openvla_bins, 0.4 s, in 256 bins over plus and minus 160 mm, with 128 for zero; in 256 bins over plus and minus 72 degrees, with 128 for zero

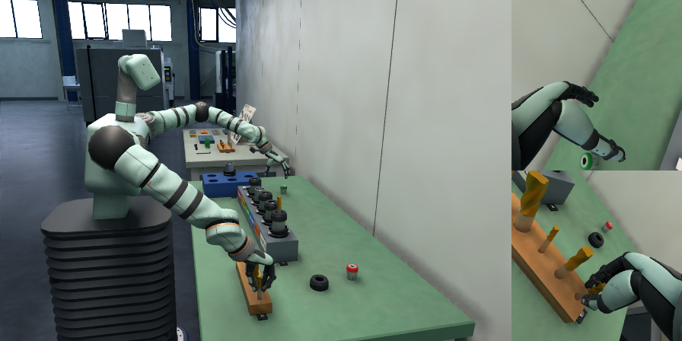R 12 284 898, -1 97 26, 93 -9 35, 7, tips 13 26 105, 20 47 106, 5 45 105. L 92 22 1634, -1 97 26, -98 -7 21, 78, tips 13 6 104, 20 -84 105, 6 -85 105. Camera 576, 1 -97 -26

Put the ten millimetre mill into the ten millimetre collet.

128 128 128 128 128 128 0 129 133 126 128 125 127 128 126 127 149 137 192 129 115 124 247 128 128 128 128 128 128 128 128 128
